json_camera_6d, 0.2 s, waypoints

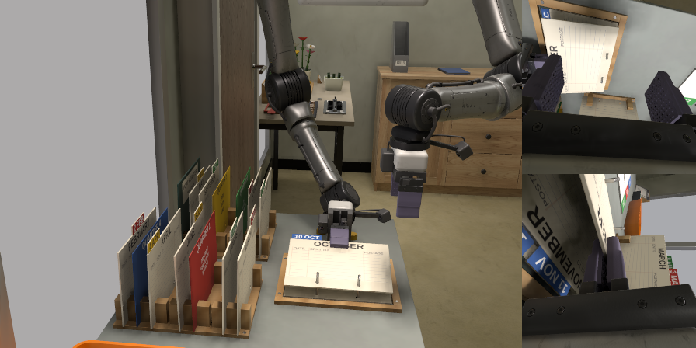R 167 153 1195, -13 51 -85, -2 -86 -51, 2. L 264 47 1027, 0 94 33, -12 32 -94, 94. Camera 593, 0 -95 -32
{"right": {"position": [0.167, 0.153, 1.195], "rotation": [0.991, 0.047, -0.124, -0.023, -0.857, -0.515], "gripper": 0.002}, "left": {"position": [0.264, 0.047, 1.027], "rotation": [0.992, 0.043, -0.116, -0.123, 0.324, -0.938], "gripper": 0.094}}

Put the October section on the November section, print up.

{"right": {"position": [0.167, 0.166, 1.199], "rotation": [0.991, 0.048, -0.124, -0.024, -0.853, -0.521], "gripper": 0.000}, "left": {"position": [0.264, 0.047, 1.027], "rotation": [0.992, 0.043, -0.116, -0.123, 0.325, -0.938], "gripper": 0.094}}
